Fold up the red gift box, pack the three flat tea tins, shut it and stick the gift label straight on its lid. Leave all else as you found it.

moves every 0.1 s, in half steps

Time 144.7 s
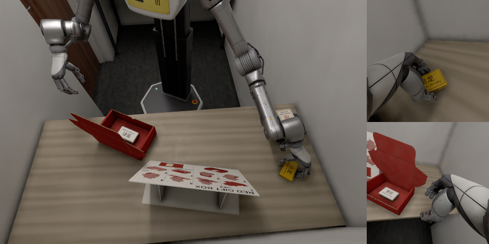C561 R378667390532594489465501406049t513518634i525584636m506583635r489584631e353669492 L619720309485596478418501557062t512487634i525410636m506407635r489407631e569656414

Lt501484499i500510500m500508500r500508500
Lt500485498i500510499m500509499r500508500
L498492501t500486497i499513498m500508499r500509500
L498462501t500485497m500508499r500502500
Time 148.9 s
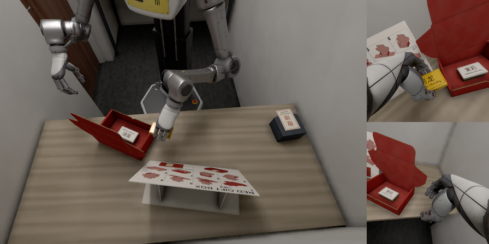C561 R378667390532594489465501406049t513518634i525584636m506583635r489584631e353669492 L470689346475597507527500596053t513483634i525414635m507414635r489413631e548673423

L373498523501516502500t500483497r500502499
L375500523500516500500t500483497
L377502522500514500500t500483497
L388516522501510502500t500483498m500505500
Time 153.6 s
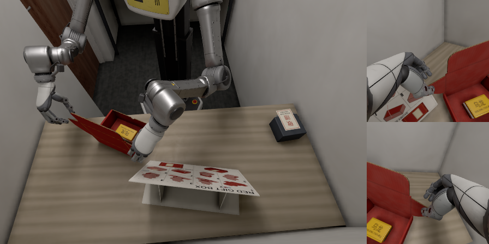C561 R379666349535593486459502409027t515529634i525572635m506573635r489573631e359660458 L455665315466592518541498591029t515471634i525426635m507426635r489426631e532657392

Lt500493498i499505499m500503499
L500500504t500499500i500501500m500501500
Lt500501500
Lt499504501
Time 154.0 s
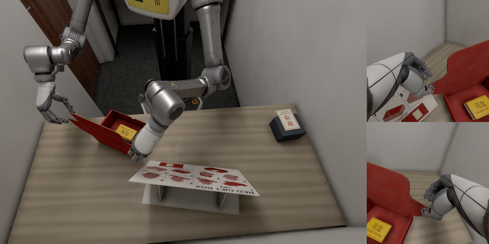C561 R379665350535593486459502409027t515529634i525572635m506573635r489573631e359660458 L455665316466593517541499591025t515469634i525428635m507428635r489426631e532657393

R499498503
R498496505 L500500504
hold
R500498504 L499498503
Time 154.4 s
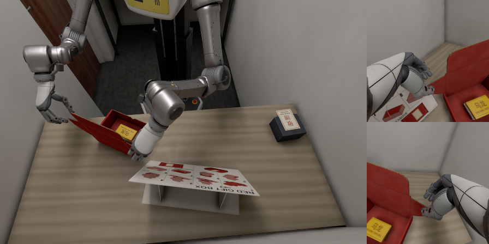C561 R379665350535593486459502409027t515529634i525572635m506573635r489573631e359660458 L454666316466593517541499591027t515471634i525427635m507428635r489426631e532658393

hold
hold
R506514498t500502500i500497500m500497500r500497500 L494512507t500497500i500503500m500503500r500503500
R513530495t501508499i499495499m500498500r500496500 L489528509t501492498i500504499m500502499r500504500
R517536493499498503500t500501500i500499500m500499500r500499500 L485536510t500499500i500501500m500501500r500500501
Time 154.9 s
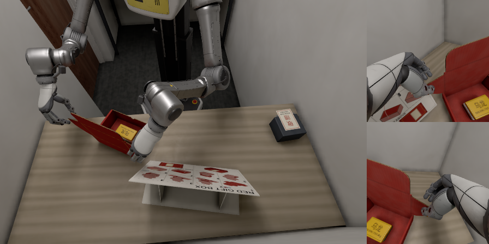C561 R380669349535593486459502409023t515532634i525570635m506571635r489571631e360661459 L453669316466593517541499591022t515468634i525430635m507430635r489429631e531659394

R515534494t500502500i500497500m500497500r500497500 L486532508t500498500i500502500m500503500r500502500
R510520498t500502500i500497500m500496500r500495500 L491518506t500500501i500503501m500504501r500505500
Ri500495500m500495500 Lt500498500m500505500
Rt500503500i500495500m500495500r500495500 Lt500497500i500505500m500505500r500505500
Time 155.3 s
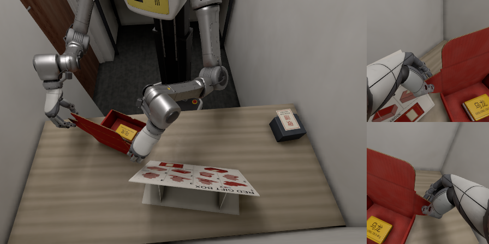C561 R382673348534593486460501408016t516535634i525566635m506567635r489566631e362662459 L451673317466593517541499591017t516467634i525433636m507433635r489433631e530661396

R499498503t500503500i500496500m500495500r500495500 Lt500497501i500506500m500505500r500505500
Ri500495500m500495500r500495500 Lt500497501i500506500m500505500r500505500
Rt500503500i500495500m500495500r500495500 Lt501496500i500506500m500505500r500505500
Rt500503500i500495500m500495500r500495500 Lt501494500i500506500m500505500r500505500
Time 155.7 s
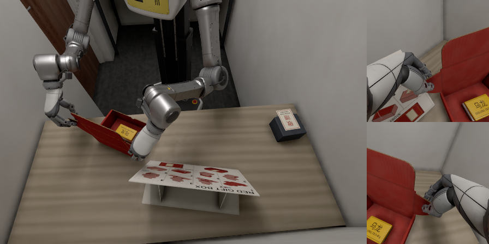C561 R382673348534593486460501408007t516538634i525560636m506561635r489560631e362662459 L451673317466593517541499591007t516463635i525440636m507440635r489439631e530661396

Rt500503500i500495500m500495500r500495500 Lt501494500i500506500m500505500r500505500
Rt501503500i500496500m500496500 Lt501495500m500504500r500504500
R502498504500504500500t500502501 L500498504499496498500t501491497i499506498m500503499r500504500
R505500511500526500500t502517494i498491496m500496498r500496500 L503500512499474498500t503474488i496515493m499507496r500506500
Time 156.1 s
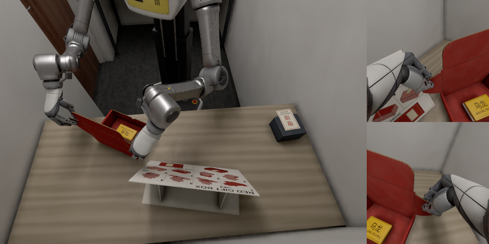C561 R382673348534593486459501409001t517539635i525556636m506556636r489556632e362662459 L451673317466593516540499592000t517460635i525444636m507443636r489444632e530661396

R510502520500548500500t504533484i496483491m500492495 L505502522500452500500t506459477i495522488m499511493r500506497
R519502525500564500500t506542475i495477487m499488493r500492496e564530498 L506502530500436500500t506457474i495524486m499512492r500509496
R522500523500570500500t505540476m499488493r500489495e547514488 L502500532499430498500t506457475i495525487m499512493r500509496
R525500520501574502500t505541476i495476487m499487493e525494472 L496500532499426498500t506458475r500508496
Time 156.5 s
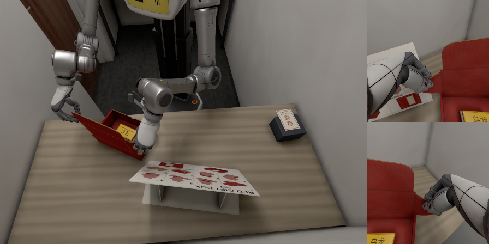C561 R384674351527593475430501429000t517543634i524555635m506556635r488556632e373668460 L452673321463593503506499600000t517457634i524445635m506444635r489444632e522669405

R526500515502574499500t504532484i497481491m500490495r501493497e513480458 L491500532502426499500t504467484i496519491m500509496r500506497
R525498514506562489500t501512496i499493497m499497498r501499499e510476455 L490500530512438504500t501488496i498507497m502504498r500502499e441506509
R524498512508544477500t500501500i499500500m498500500r500501500e505476459 L492498527523456508500t500499500i499500500m502500500r500499500e460492486
R525496509509534468500t500501500m499500500e500478468 L490496523529466512500t500500499m501499500e473484476
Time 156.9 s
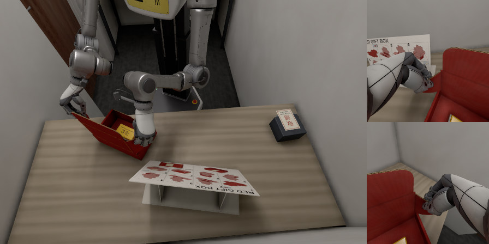C561 R389673354519592466405509471000t517541634i524557635m507556635r489555632e374664452 L451673326462592491457491590000t517459634i525443636m505444635r488445632e511671409

R526494507506530467500e498480473 L486494525530470516500t500499499m501501499e482482473
R528492504504524468500t500501499i499498499m500499500r500501500e500484478 L482494525526476517500m500501499e490484476
R529492503501520471500t500500499i499498498m499501499r500502500e501488482 L481494523523482519500t500501500i499502498m500499499r500498500e491488482
R528492499500512478500t500497499i499500498m499505499r500505500e501490487 L480492521517488515500t499504500i499498498m500494500r500494500e493492488
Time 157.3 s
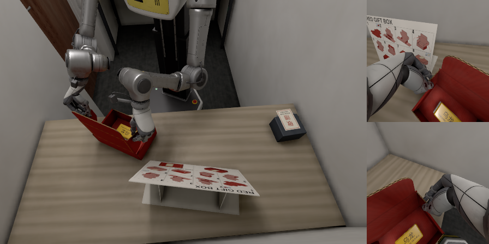C561 R393673355531588465405529489003t517540634i524561637m506557636r488556632e374661449 L448673330454589499444471578003t517460634i525439637m506443635r488444632e509669405

R523488499500504485500t500500499i500498497m500504499r500503500e497490488 L483490518510496509500t500501500i499501497m500496500r500496500e495492487
R503470503500486504500t500497499i500499497m500506500r500505500e476480488 L498472505497514497500t499503499i499500496m500495500r500493500e514484477
R484452509498468522500t499496500i500498498m500504501r500507500e451468492 L512452493484530487500t499507500i500499496m500494501r500491500e534476462
R474446511495456526500t499492501i501502498m500507501r500510499e435466500 L514438488478540483500t498510500i500495497m500491501r500490500
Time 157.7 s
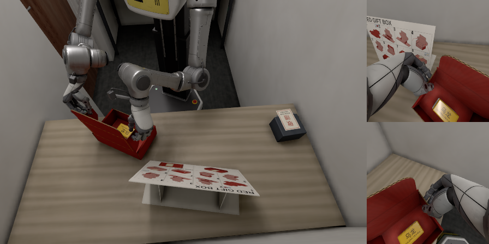C561 R395667355533588467406529483012t516536633i524565635m506564635r488562632e369658447 L448667332453588502449471581014t516465634i524433634m506436635r488435632e512666401

R474452511491452521500t499495501i501503499e432470513 L506434489481544484500i501492498m501491500r500491500
R472466511490452513500t499494500i501507500m501507500r501507500e430478530 L495434489483544485500t500503500i501494501
R468476513489450509500t500497500i500504502m501503500r501503500 L488436487486544486500i501498503m500497500
R467486514487450505500t499495500i500506502m500505500r500505500 L481438486488544486500
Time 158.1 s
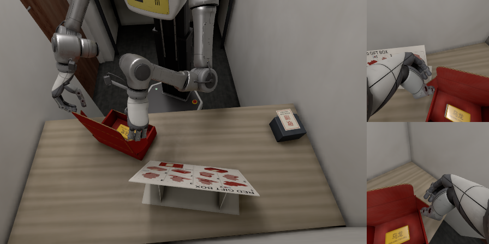C561 R389660357533590472415515449026t515529634i525571634m507571635r489572631e355653453 L448654329465594504475487596029t515472634i525426634m507427635r488426632e518658391

R468490511487450501500i500503501m500503500r500503500 L480440487490544487500i500502501
R470494510487450501500t499494500i500505500m500506500r500505500 L480442489490542487500
R471496508486448502500t499493500i500507500m500508500r500507500 L478444487490542487500
R475500502486450502500t499492500i500508500m500508500r500508500 L474448489492542486500
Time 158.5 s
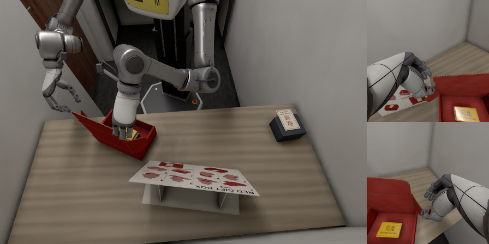C561 R384659359539589477436509424035t514524634i525576635m506576635r489576631e342650464 L444644326476597506502494600028t515472634i525427635m506427635r488426632e518648381

R478502494483452505500t499496500 L467454494493542488500
R484508487482454509500 L457466500493538488500
R489510483481454512500 L448480506492534490500
R495512476477454513500e476474505 L438502517495526493500
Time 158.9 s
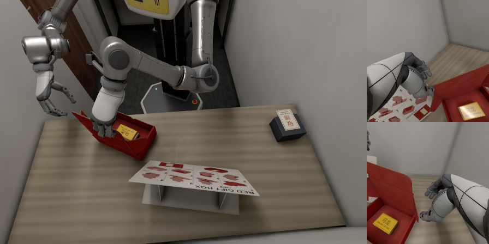C561 R380660357541589482471494404048t513519634i525582635m506582635r489583631e335645469 L435636325489599506533498594028t515472634i525427635m506427635r488426632e514639375

R497516471476456514500 L438520523497516497500
R499518466474458515500 L460518518497508499500
R503518464474460517500
R508520462473460519500 L503498501
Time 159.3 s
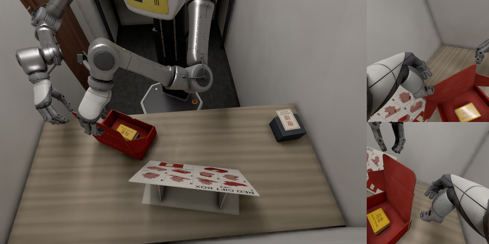C561 R379664350537590479504476403048t513519634i525582635m506583635r489583631e332640468 L426639328491599505541499591028t515472634i525427635m506427635r488426632e509639375

R511520457472460520500
R512524454471462518500 L504498500500500500500
R510524455473466518500
R506514472481478512500
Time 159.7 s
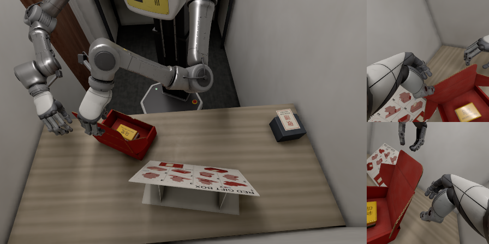C561 R381669340532590470535459415048t513519634i525583635m506583635r489583631e332634461 L426639328491599505541499591028t515472634i525427635m506427635r488426632e509639375

R503504490
hold
L502498504
hold
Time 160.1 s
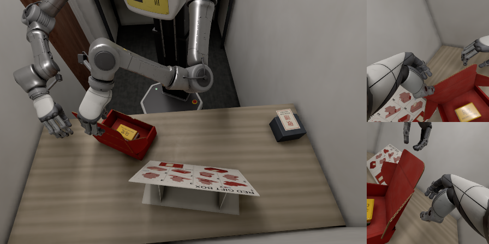C561 R381670338531590468538457418048t513519634i525583635m506583635r489583631e332633459 L426639328491599505541499591028t515472634i525427635m506427635r488426632e509639375

R503498501
R504498500 L503498501
R505496502
hold
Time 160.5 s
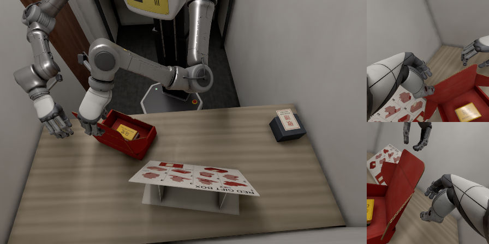C561 R381670338531590468538458418048t513519634i525583635m506583635r489583631e332633459 L426639328491599505541499591028t515472634i525427635m506427635r488426632e509639375

R503498503 L503498501
hold
hold
L502520506t500498500i500503500m500503500r500503500
L502540510498500501500t500496500i500502500m500501500r500504500
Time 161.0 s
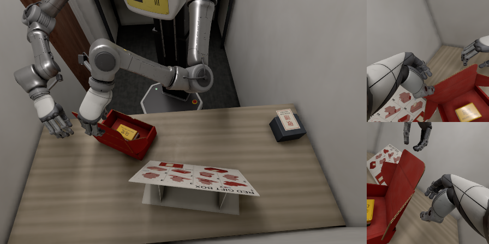C561 R381670338531590468538458418048t513519634i525583635m506583635r489583631e332633459 L427639327491599505541499591028t515472634i525428635m506427635r488426632e510640376

L501552513496500502500t502482495i499509497m500505498
L501548513t500499500i500501500m500502500r500502500
L501530508t500500501i500502501m500504501r500505500
Lr500506500
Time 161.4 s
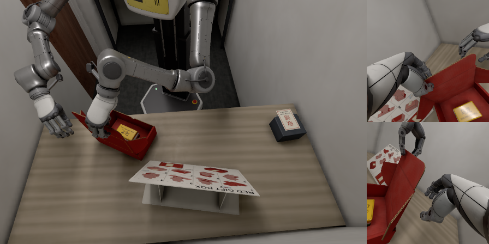C561 R381670338531590468538458418048t513519634i525583635m506583635r489583631e332633459 L427650329491599504541500591017t516465633i525432635m506431635r488431632e512646380

Lt500499501i500503500m500505500r500506500
Lt500497501i500505500m500506500r500506500
Lt501496500i500505500m500505500r500506500
Lt501495500i500505500m500505500r500506500
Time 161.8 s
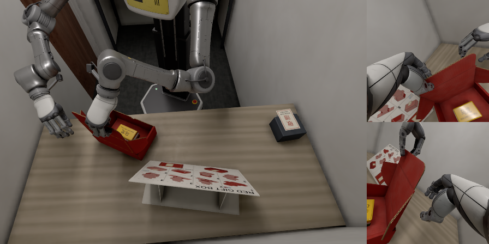C561 R381670338531590468538457418048t513519634i525583635m506583635r489583631e332633459 L426650329491599504541500591009t516463635i525437635m506438636r488439632e512646380

Lt501495500i500505500m500506500r500505500
Lt501496500i500505500m500506500
Li500505500
Lt501486495i499507497m500503498r501504498
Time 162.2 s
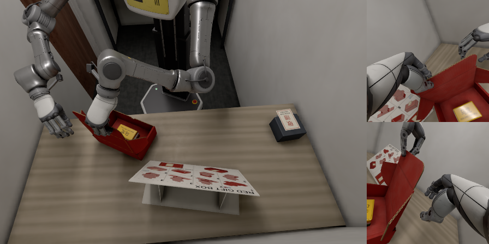C561 R381670338531590468538457418048t513519634i525583635m506583635r489583631e332633459 L426650329491599504541500591001t517460635i525443636m506443636r488443632e512646380

Lt504469486i497514493m500507495r501506497
Lt506456474i495521487m499512492r500508496
Lt506458475i495521488
L502498506494500502500t506458475i495522488m500513493r500507497
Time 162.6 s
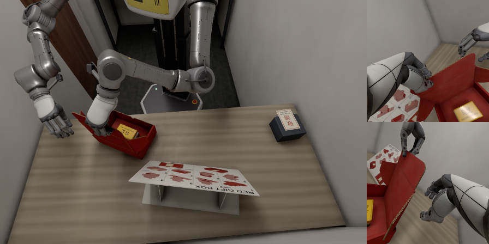C561 R381670338531590468538458418048t513519634i525583635m506583635r489583631e332633459 L426650329491599504541500591000t517456634i525444634m504444635r488445631e512646380

L507502512475500512500t505459476e534526521
L513506523453500521500t505459476
L521512537438498529500t505459476
L523518545433498532500t505460476
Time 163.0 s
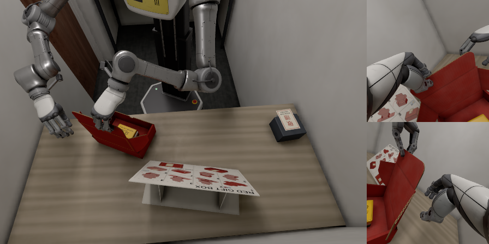C561 R381670338531590468538457418048t513519634i525583635m506583635r489583631e332633459 L428650332478594475538532587000t518456633i525443635m510444635r488444631e523655389

L523530547433500532500t505460477
L522540543437500530500t505461477i495525487m496514492r501508496e562582630
L521552537441500526500t505461476i495524487m496513493r501507497e542574636
L517562532447500524500t504469484i496519491m496511494r500506498e519570643
